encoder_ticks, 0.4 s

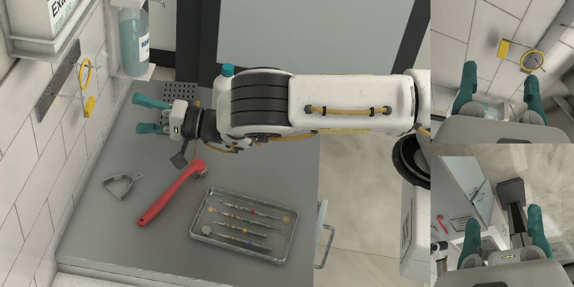R joints 20 53 81 83 128 -87 -121, 463 35 456, 0 0 -100, 0 -100 0, 72. L joints 109 87 41 100 -9 -87 57, 181 697 237, -7 100 -1, -14 0 99, 72. Torso joints 943. Camera -632 381 982, 72 14 -68, 25 -97 6
2277,2654,2971,2996,3500,1058,673,72,3285,3037,2519,3183,1949,1054,2692,72,943

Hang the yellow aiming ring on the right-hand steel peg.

2278,2653,2972,2996,3500,1058,674,72,3285,3037,2515,3210,1948,1024,2692,72,943
